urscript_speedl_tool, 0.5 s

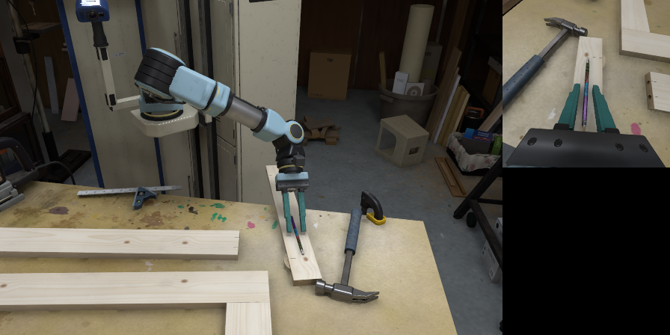R 111 637 796, 6 71 -70, -100 0 -10, 24. Camera 672, 0 50 86, 100 0 0

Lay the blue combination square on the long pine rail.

speedl(in_tool([0.052, 0.011, -0.073, 0.00, -0.02, 0.00]), a=5)
rq_move(179)
